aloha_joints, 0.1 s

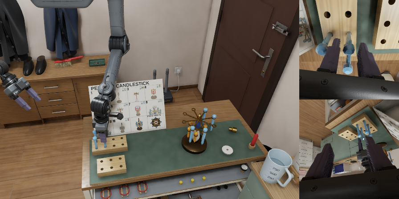R joints 12 55 -52 111 -37 -17 36, 349 -147 299, 21 57 -79, -94 34 0, 60. L joints 3 2 -11 69 -11 -71 -72, 410 180 125, 0 -2 -100, 100 -4 0, 34. Torso joints 772. Base. Camera 1217 373 1016, -78 3 -63, 3 100 2
[0.045, 0.037, -0.189, 1.212, -0.187, -1.241, -1.248, 0.36, 0.205, 0.968, -0.906, 1.944, -0.649, -0.293, 0.623, 0.64, 0.772, 0.000, 0.000, 0.000]

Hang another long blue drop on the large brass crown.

[0.045, 0.037, -0.189, 1.212, -0.187, -1.242, -1.248, 0.11, 0.205, 0.968, -0.906, 1.944, -0.649, -0.293, 0.623, 0.64, 0.772, 0.000, 0.000, 0.000]
